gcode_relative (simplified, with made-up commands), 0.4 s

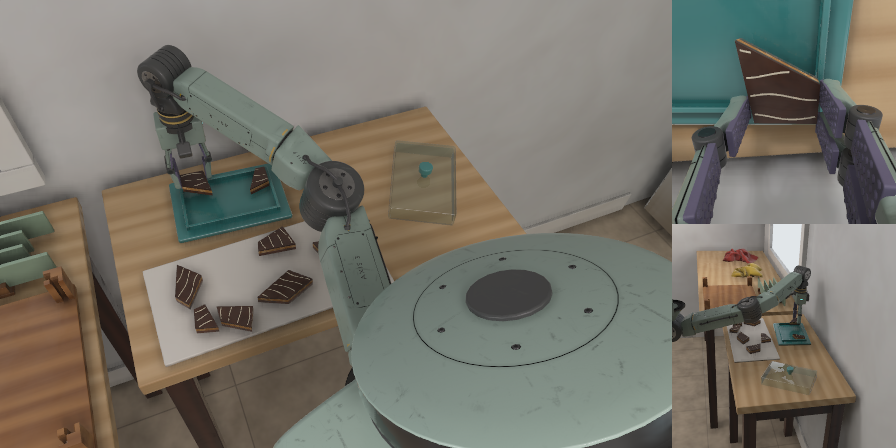R 875 -2 69, -1 0 -100, 31 95 0, 51. Base. Camera 62 224 888, 51 -37 -78, -58 -82 2

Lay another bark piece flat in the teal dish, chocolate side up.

G91 G1 X0.1 Y-0.1 Z-3.2 A0.0 B0.0 C0.0 S47.4
